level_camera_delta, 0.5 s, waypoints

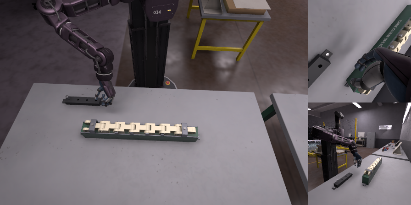R -222 643 395, -65 67 -36, 76 55 -34, 24, tips 12 21 105, 20 57 106, 6 58 105, -9 34 55, -18 33 50. Base. Camera 739, 2 86 52, 100 -3 0

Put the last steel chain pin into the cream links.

R365500539512573430501t500500500m500500500l501500500 B500500500
